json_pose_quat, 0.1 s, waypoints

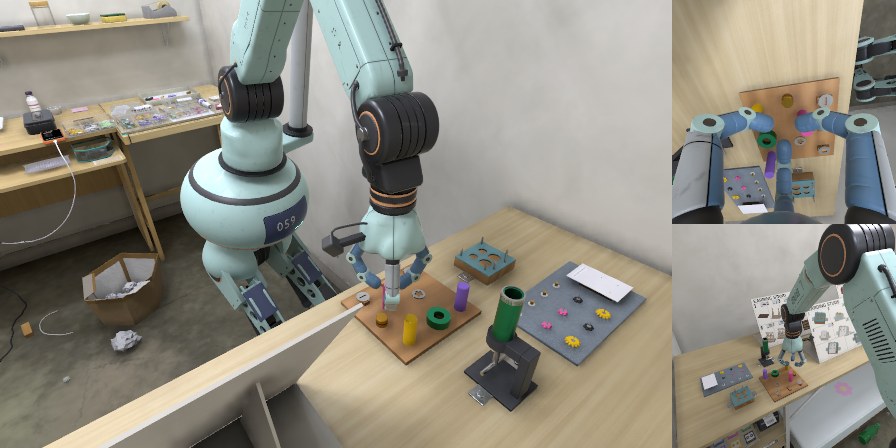R 451 -181 76, 0 -1 -100, -59 81 -1, 27, tips 0 -21 133, 19 11 132, -19 11 132. Base. Camera 683 -564 478, -55 64 -53, 77 64 -4
{"arm": {"position": [0.451, -0.181, 0.076], "rotation": [0.001, -0.309, 0.951, -0.004], "gripper": 0.027, "thumb": [0.000, -0.021, 0.133], "index": [0.019, 0.011, 0.132], "middle": [-0.019, 0.011, 0.132]}, "base": [0.000, 0.000, 0.000]}

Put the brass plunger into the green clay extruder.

{"arm": {"position": [0.451, -0.182, 0.075], "rotation": [0.006, -0.311, 0.950, -0.009], "thumb": [0.000, -0.021, 0.132]}}
